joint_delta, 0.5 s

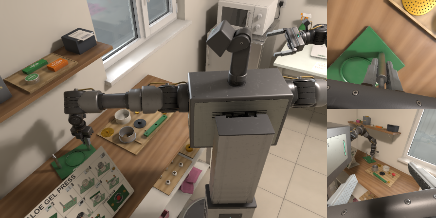R joints 49 66 -7 126 -47 49 -107, 374 -235 556, -4 99 -15, 92 10 38, 110. L joints 46 95 -88 77 -49 12 -116, 225 754 76, 0 0 -100, -22 -98 0, 18. Torso joints 846. Base. Camera -723 218 1156, 74 6 -66, 2 -100 -7

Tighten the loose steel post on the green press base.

R499500500500500501500500 L470502524503507502202483
